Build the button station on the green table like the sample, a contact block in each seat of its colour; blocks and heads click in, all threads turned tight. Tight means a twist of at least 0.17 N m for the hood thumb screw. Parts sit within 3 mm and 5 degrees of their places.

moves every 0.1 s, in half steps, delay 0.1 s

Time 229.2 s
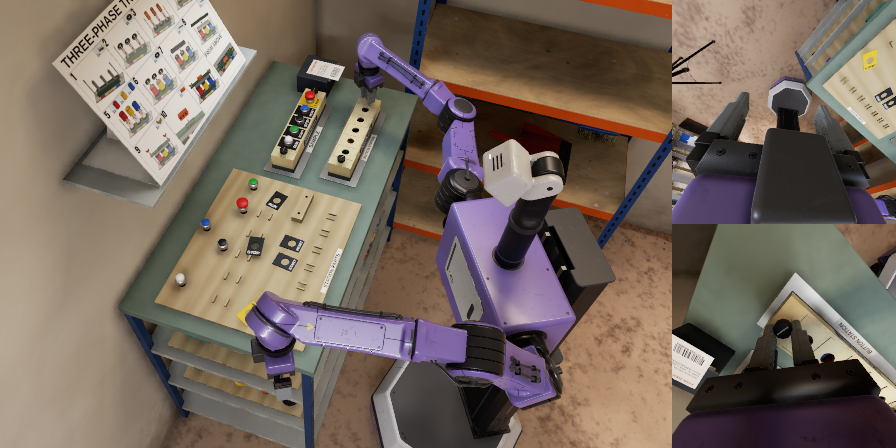C554 R532833619504599510553507416023e590792556 L476776362500600500483500598094e559729352

hold
R503498503500514500500
R503498503500528500500
R504498505500538500500
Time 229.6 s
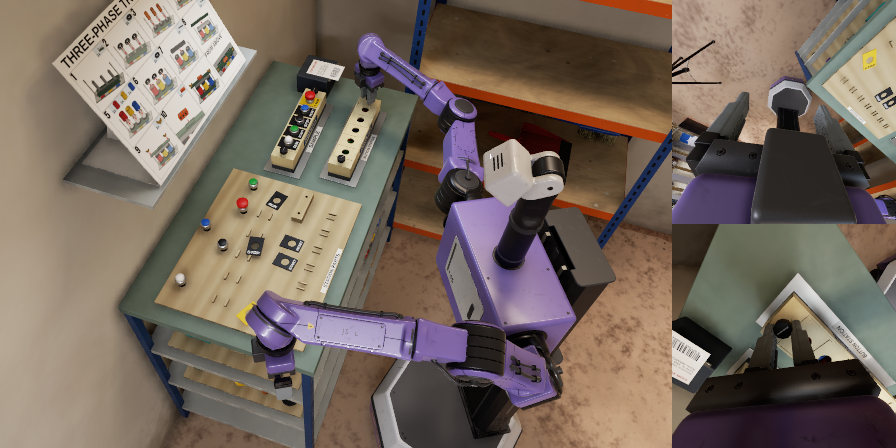C554 R532833619504599510555507417023e590792556 L476776362500600500483500599094e559729352

R504498505502540499500 L502500499
R506498504502530499500
hold
R505498502
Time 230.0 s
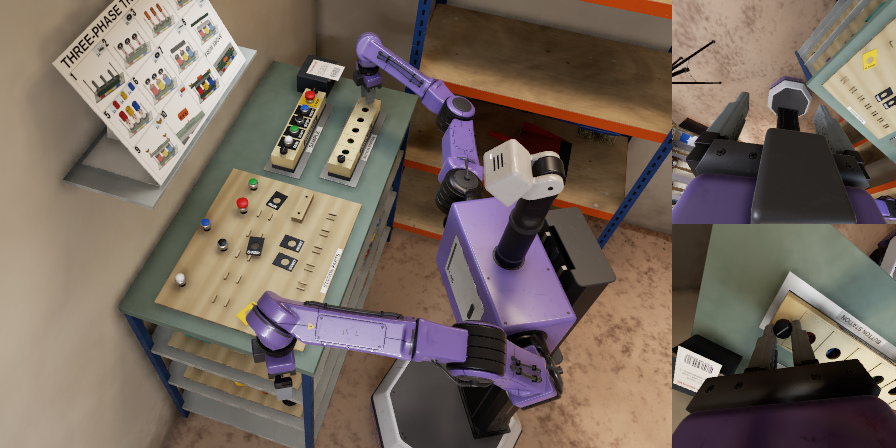C554 R532833619506599509536507407023e588790556 L476776362500600500483500598094e559729352

hold
hold
R505498502500514500500
R506498504500526500500
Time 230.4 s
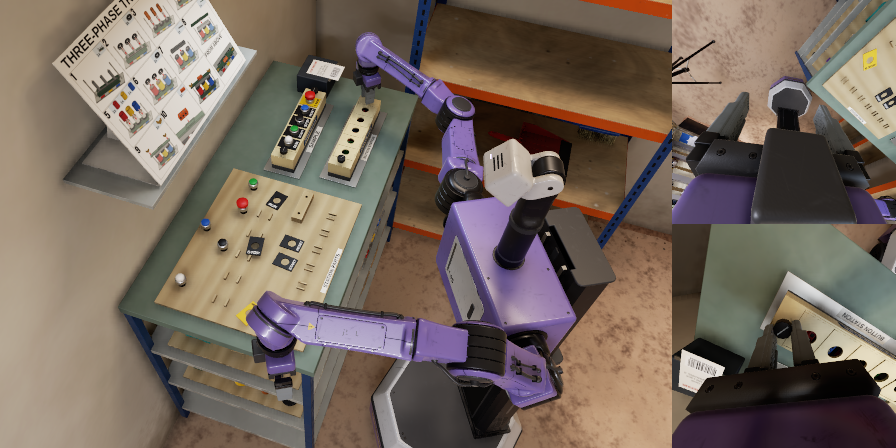C554 R532833619506599509534507406023e588790556 L476776362500600500483500598094e559729352

R506498504500536500500
R506498504502536499500
R506498504501526497500
hold
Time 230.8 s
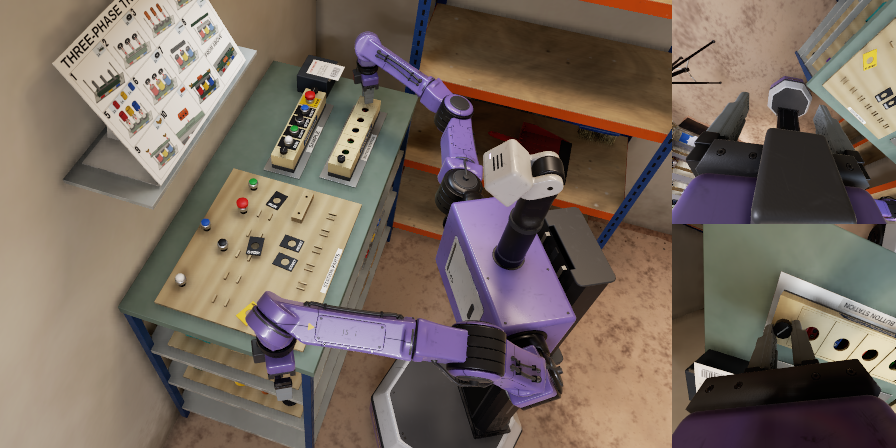C554 R532833620507599508516507402023e587789556 L476776362500600500483500598094e559729352

hold
hold
R507498502500502500500
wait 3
R504498501502452499510
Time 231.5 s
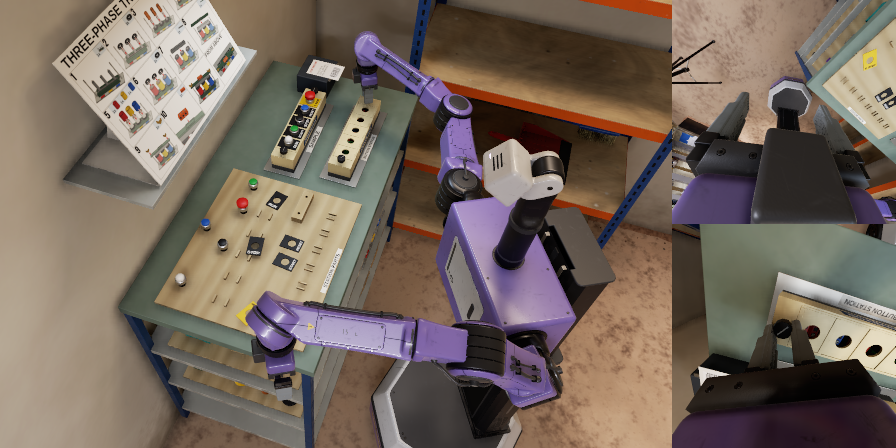C554 R532833620507599508512507401023e587789556 L476776362500600500483500598094e559729352

R502498499502404499500
R499498496500364500500e526530495
R495500493500352500500
R497500492500350500500
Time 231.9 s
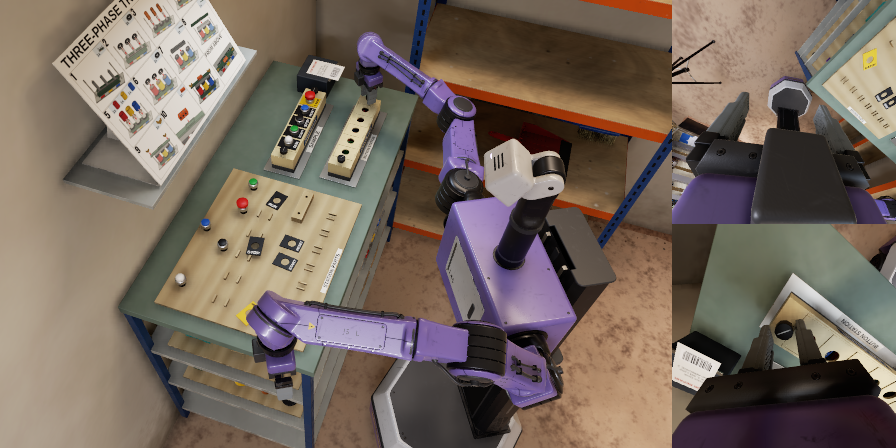C554 R533832620504599510552507415033e590791556 L477775362500600500483500599094e559729352

R499500492502350499500
R502500493500350500500
R504500494500348500500e501530496
R506500498500348500500
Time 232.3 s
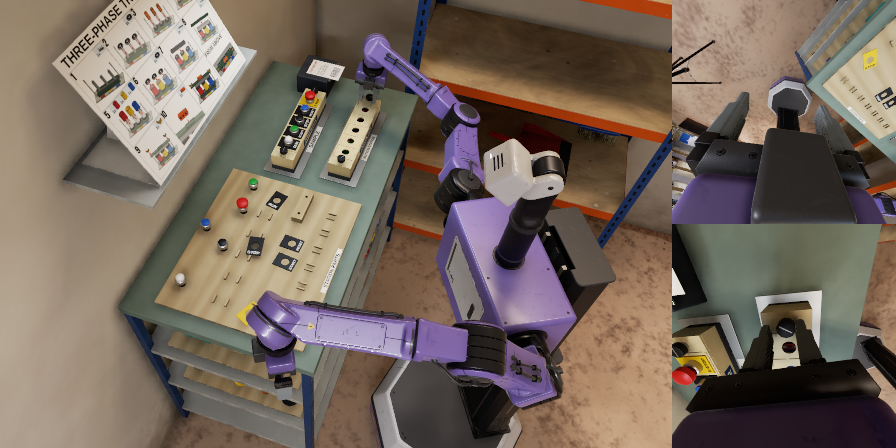C554 R532832618495599510599507485034e593796555 L476776362500600500483500598094e559729352

R504500501500348500500
R505500502500348500500
R505500502500356500500
R503500501501398502500
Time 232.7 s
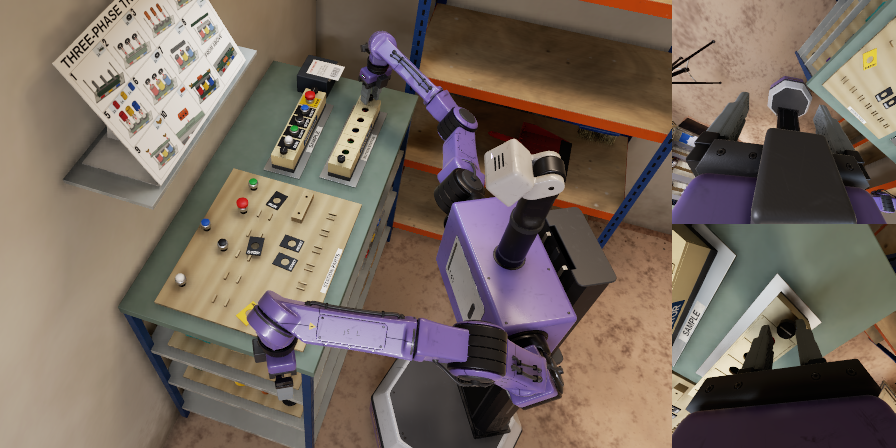C554 R533832618489599502574507566034e591800555 L477775362500600500483500598094e559729352

R500500500501444502500
R500498500
hold
hold
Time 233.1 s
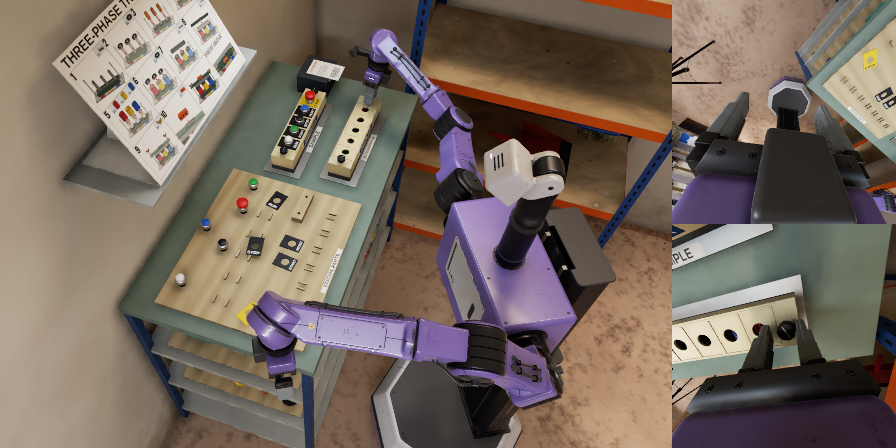C554 R534833619489599497537507592034e588800555 L477776362500600500483500598094e559729352

hold
hold
R500500500500548500481e508504499
R501500502500594500500
R497498499500630500500
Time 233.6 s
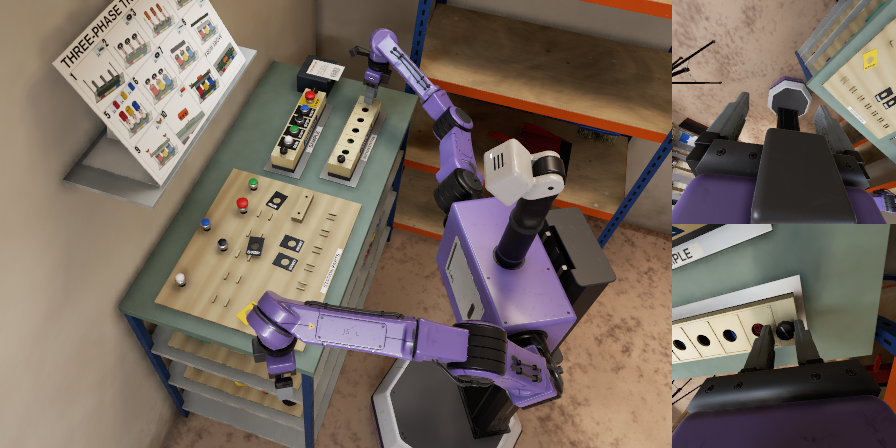C554 R534833619489599498542507591024e588800555 L476775363500600500483500598094e559729352

R499498503500642500500e523494498
R501498504498644501500
R502498506500646500500
R504498505500646500500
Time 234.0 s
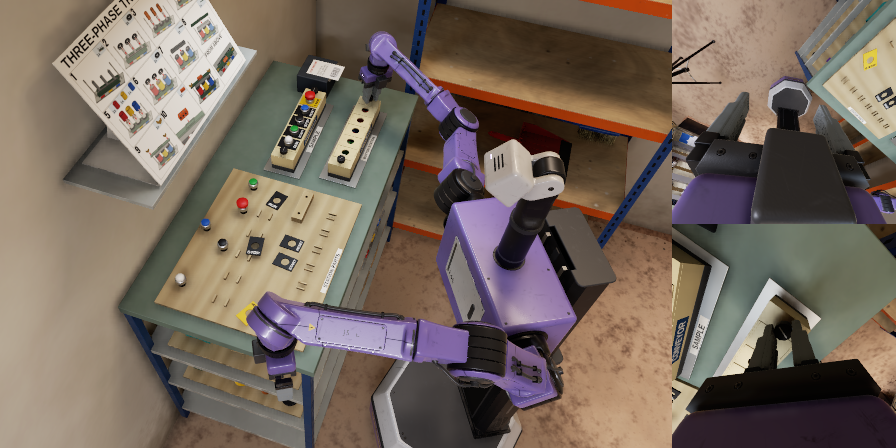C554 R534833619491599506593507535023e592799555 L476776362500600500483500598094e559729352

R506498506500640500500
R506498506500614500500e498482501
R510498505502584499500
R513498506502562499500 L503498503
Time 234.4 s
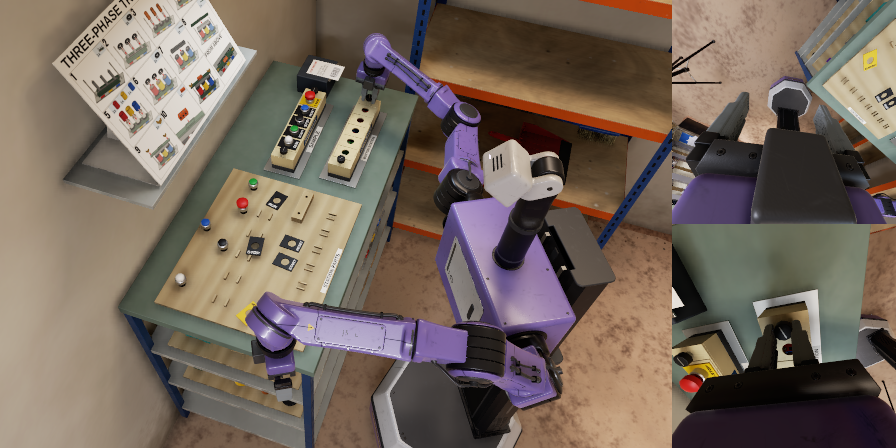C554 R533833619497599510591507458023e593795555 L476776362500600500483500598094e559729352

R513498506502554499500
R512498504502550499500
R512498504502554499500
R512498504502580499500
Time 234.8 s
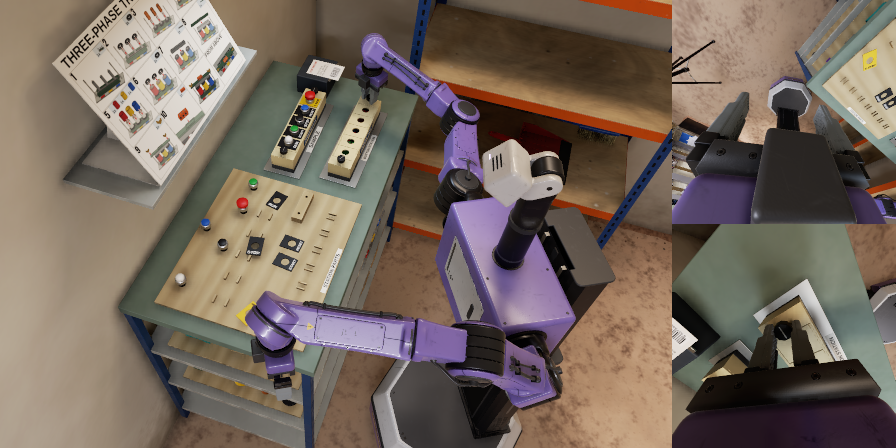C554 R533833619501599510571507430023e592793555 L476776362500600500483500598094e559729352

R511500502502610499500 L504498499
R511500501501632497500
R511500501501642497500e472478504
R512500498501644497500e472482505
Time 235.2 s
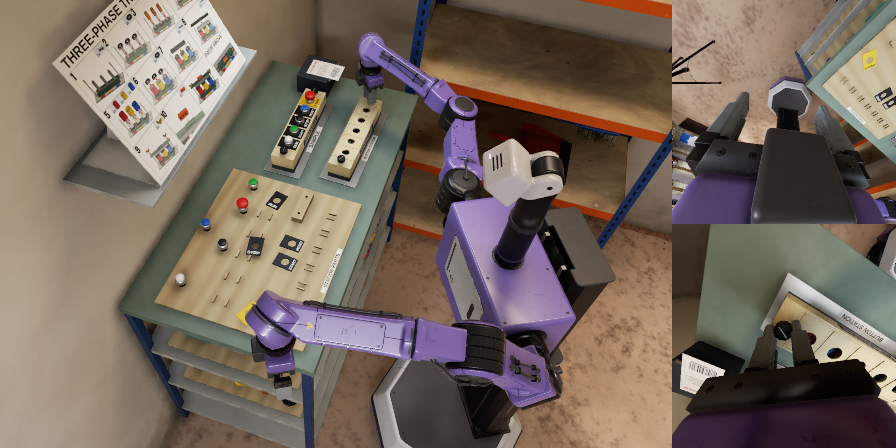C554 R534833619506599508524507403023e590789556 L476776363500600500483500598094e559729352

R511500496499640498500
R509500495499614498500
R508500493499584498500
R506500492499562498500
